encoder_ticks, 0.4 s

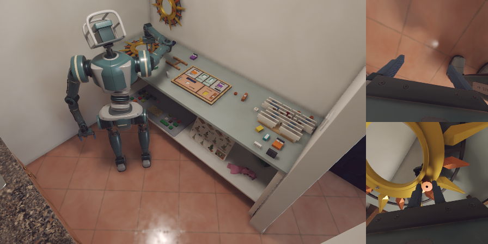R joints 83 38 -78 66 -98 95 -151, 582 -283 874, 0 1 -100, -3 -100 -1, 26. L joints 10 28 -110 30 -141 1 -111, 96 375 295, -1 1 -100, 0 -100 -1, 110. Torso joints 308. Base. Camera -1291 -170 1996, 64 -16 -75, -20 -98 4
2996,2476,1164,2794,933,3126,328,26,2158,2363,800,2386,443,2062,779,110,308,0,0,2048

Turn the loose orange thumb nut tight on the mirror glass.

2993,2479,1168,2797,931,3128,433,15,2158,2364,802,2387,442,2063,779,110,308,0,0,2048
